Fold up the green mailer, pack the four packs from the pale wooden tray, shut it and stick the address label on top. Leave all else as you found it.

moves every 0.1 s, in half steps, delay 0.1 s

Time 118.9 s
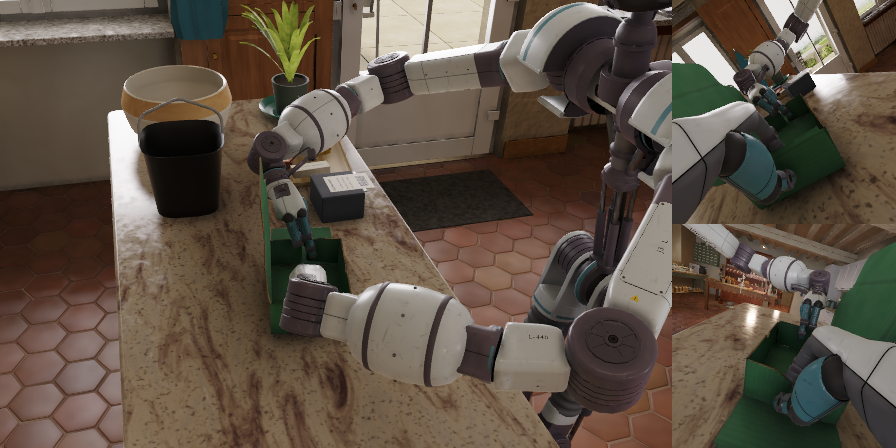C533 R492724565536588470505466406000t522549652i525566655m509556578e542669686 L494720505495594534514534407000t525452652i528425654m509445579e600667424

L500510500
L500518500
L500522503e498504501
L500524503
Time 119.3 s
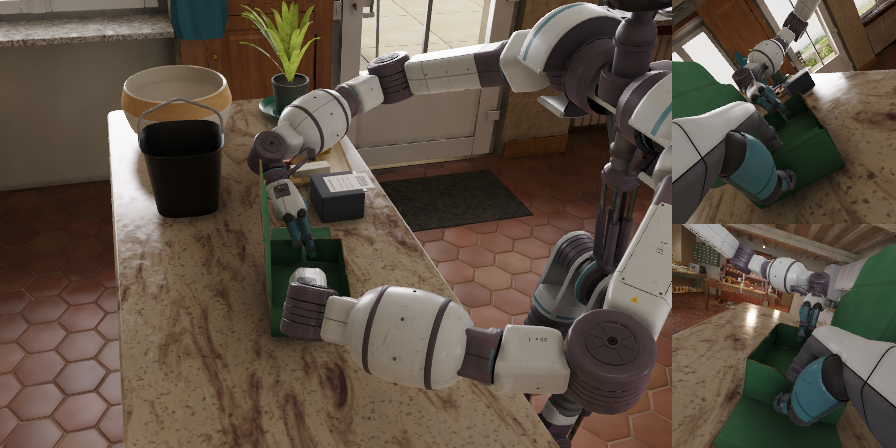C533 R492724565536588470505466406000t522549652i525566655m509556578e542669686 L494723504495594534514534407000t525452652i528426654m509445579e600668424

L500526503
L501532504
Rt504527489 L499538506
L499542506
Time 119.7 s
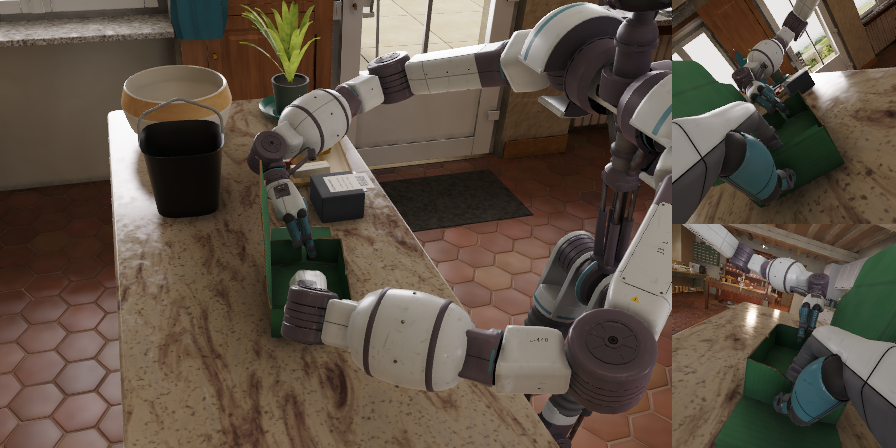C533 R492724565536588471505467406000t522549652i525566655m509556578e542669686 L494723504494594534513535407000t525451651i528427653m509444580e600668424

L499546506500500497500
L499546506
L499546506
hold
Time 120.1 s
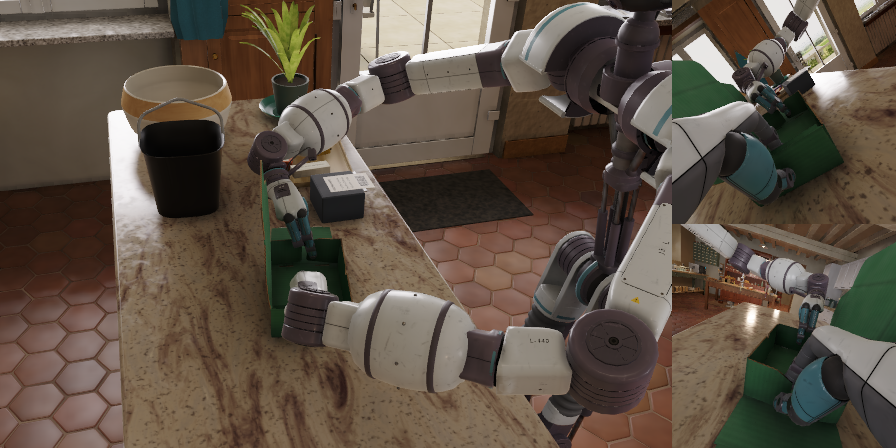C533 R492724565537588471505467406000t522549652i525566655m509556578e542669685 L494724504494594534513535407000t525450650i528427654m509443581e600669424

hold
L499544508
hold
Rt503520492i504477490
R499504498t501507498i501492497
R499502498t500499500i499500500
R499500498i499500500
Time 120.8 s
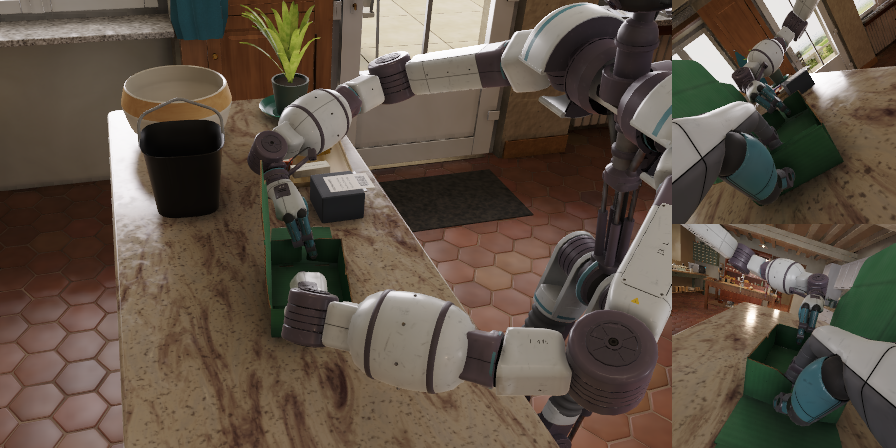C533 R492724566536588470504467406000t523549652i526567655m509556578e542669686 L494724504494594534513535407000t525449650i528426654m509443581e600669424

R497498500t500499500i500500499
Rt500499500i500500499
R494498499500500500500t501498499i500502499
R496496498506502511500t500493500i499508500m500499503
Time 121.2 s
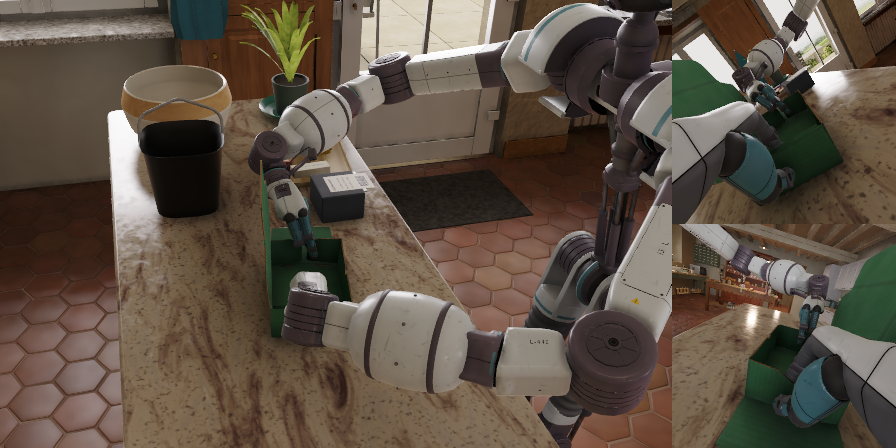C533 R493724566537588470505466406000t522546653i524569655m509556579e542669686 L494724504494594534513535407000t525449650i528426654m509443581e600669424

R495494497512502521500t500488500i499512499m500497505
R496492495517504528500t499487501i498512500m500499508e501460520
R498494497518504529500t500488501i499511500m500500505e499458518
R498496497518504529500t500494501m500500503
